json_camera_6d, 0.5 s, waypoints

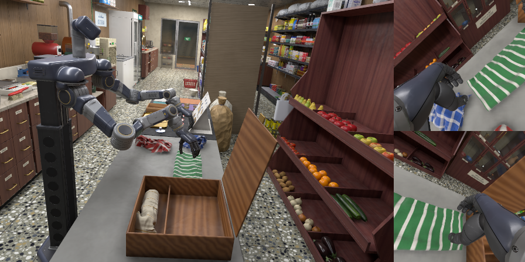R -44 116 1421, -8 94 33, 96 17 -23, 62, tips 15 8 124, 21 85 126, 4 85 125, -13 86 121, -28 87 109. L -74 -23 1733, -3 97 23, -97 -8 23, 30, tips 15 -24 124, 21 -70 125, 4 -70 125, -12 -69 121, -28 -71 109. Base. Camera 745, 8 -94 -33
{"right": {"position": [-0.044, 0.116, 1.421], "rotation": [0.272, -0.296, 0.916, 0.959, 0.167, -0.231], "gripper": 0.062, "thumb": [0.015, 0.008, 0.124], "index": [0.021, 0.085, 0.126], "middle": [0.004, 0.085, 0.125], "ring": [-0.013, 0.086, 0.121], "little": [-0.028, 0.087, 0.109]}, "left": {"position": [-0.074, -0.023, 1.733], "rotation": [-0.244, 0.219, -0.945, -0.969, -0.081, 0.232], "gripper": 0.030, "thumb": [0.015, -0.024, 0.124], "index": [0.021, -0.070, 0.125], "middle": [0.004, -0.070, 0.125], "ring": [-0.012, -0.069, 0.121], "little": [-0.028, -0.071, 0.109]}, "base": [0.000, 0.000, 0.000]}

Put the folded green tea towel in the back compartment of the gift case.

{"right": {"position": [-0.052, 0.115, 1.462], "rotation": [-0.292, -0.339, 0.894, 0.953, -0.021, 0.303], "gripper": 0.062, "thumb": [0.015, 0.008, 0.124], "index": [0.021, 0.085, 0.126], "middle": [0.004, 0.086, 0.125], "ring": [-0.013, 0.086, 0.121], "little": [-0.028, 0.087, 0.109]}, "left": {"position": [-0.074, -0.023, 1.733], "rotation": [-0.244, 0.219, -0.945, -0.969, -0.081, 0.232], "gripper": 0.031, "thumb": [0.015, -0.023, 0.124], "index": [0.021, -0.070, 0.125], "middle": [0.005, -0.070, 0.125], "ring": [-0.012, -0.069, 0.121], "little": [-0.028, -0.071, 0.109]}, "base": [0.000, 0.000, 0.000]}
